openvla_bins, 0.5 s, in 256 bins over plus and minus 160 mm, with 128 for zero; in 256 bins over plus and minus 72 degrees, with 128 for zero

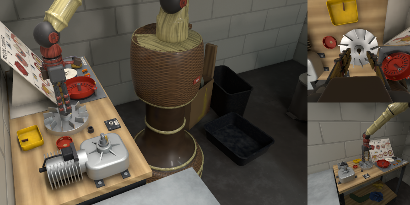R -342 7 1073, 1 81 58, -43 -53 73, 55. Base. Camera 718, 0 -81 -58

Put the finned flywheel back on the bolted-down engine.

128 142 139 128 128 128 107 128 128 128
